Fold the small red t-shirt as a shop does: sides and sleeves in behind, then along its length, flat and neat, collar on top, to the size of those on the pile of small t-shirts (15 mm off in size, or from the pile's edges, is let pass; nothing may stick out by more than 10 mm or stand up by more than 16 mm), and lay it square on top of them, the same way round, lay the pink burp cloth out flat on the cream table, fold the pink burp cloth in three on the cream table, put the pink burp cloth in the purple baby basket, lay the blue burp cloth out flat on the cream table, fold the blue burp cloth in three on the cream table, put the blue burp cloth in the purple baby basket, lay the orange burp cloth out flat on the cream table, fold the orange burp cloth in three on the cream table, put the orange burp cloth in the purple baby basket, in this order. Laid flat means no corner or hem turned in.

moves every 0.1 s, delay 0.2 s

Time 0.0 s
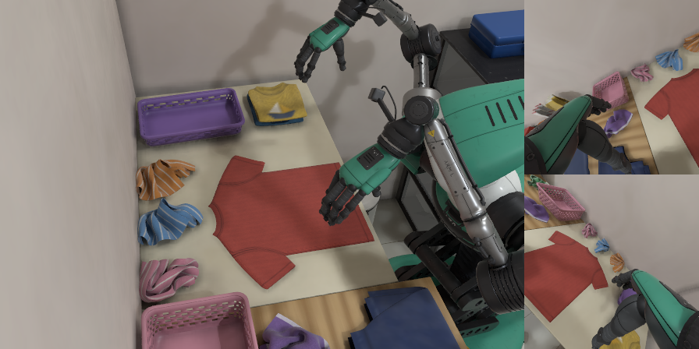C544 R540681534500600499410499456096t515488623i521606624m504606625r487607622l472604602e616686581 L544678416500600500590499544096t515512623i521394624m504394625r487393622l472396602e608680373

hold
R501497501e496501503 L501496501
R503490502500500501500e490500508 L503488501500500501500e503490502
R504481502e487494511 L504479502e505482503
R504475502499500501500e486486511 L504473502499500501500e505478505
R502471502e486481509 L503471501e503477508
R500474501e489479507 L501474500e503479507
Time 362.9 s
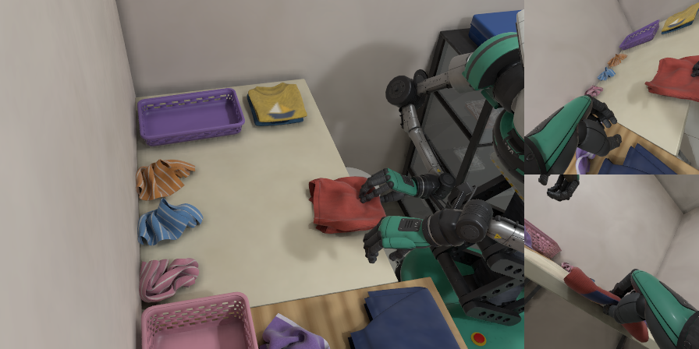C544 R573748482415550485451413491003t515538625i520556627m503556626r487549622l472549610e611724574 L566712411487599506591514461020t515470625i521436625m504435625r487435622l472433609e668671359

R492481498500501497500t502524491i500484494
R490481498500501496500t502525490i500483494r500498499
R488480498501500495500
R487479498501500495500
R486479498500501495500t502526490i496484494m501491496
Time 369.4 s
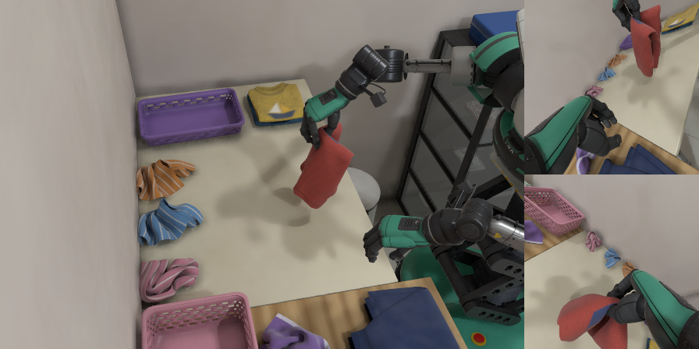C544 R536694480496600499403496474003t515536626i522553626m504555626r488545621l472549610e588690557 L566710411487599506591514461020t515470625i521436625m504435625r487435622l472433609e668672359

R502473501e508485488 L501472501e499491503
R500477500e508485491 L500477500e499490504
R499482500500500500500e508486493 L499481500e500489504
R499484500e508487493 L499483500e499491504
R500485500e509488491 L500484500e499494504
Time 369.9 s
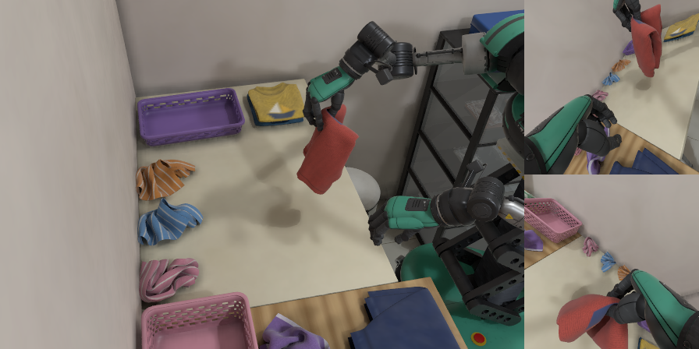C544 R536680480496600499403496474003t515536626i522553626m504555626r488545621l472549610e591683551 L566697411487599506591515461020t515470625i521436625m504435625r487435622l472433609e668668360

R499491500e510491492 L500490500e499496505
R499499500500500499500e507499492 L500497500500500499500e498503504
Re503504495 Le498506502
L499502500
hold
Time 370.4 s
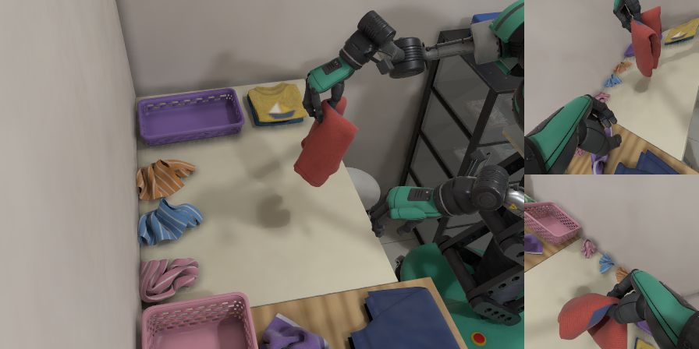C544 R536676480497600499403497474003t515536626i522553626m504555626r488545621l472549610e596678547 L566692411488599506591514461020t515470625i521436625m504435625r487435622l472433609e668665362

hold
hold
hold
hold
hold
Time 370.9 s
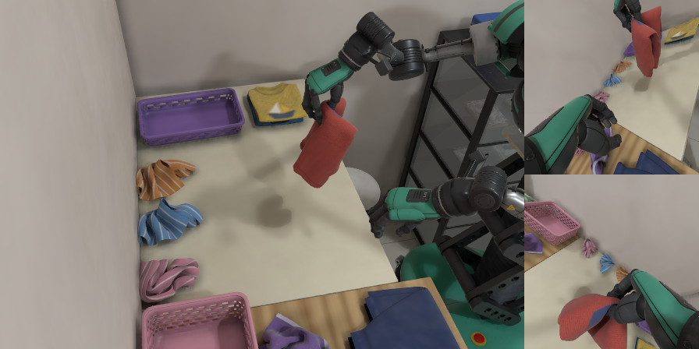C544 R536676480497600499403496474003t515536626i522553626m504555626r488545621l472549610e596679547 L566692411488599506591514461020t515470625i521436625m504435625r487435622l472433609e667666362

B504500500
B511500500
B518501501
B524501501
B530501501
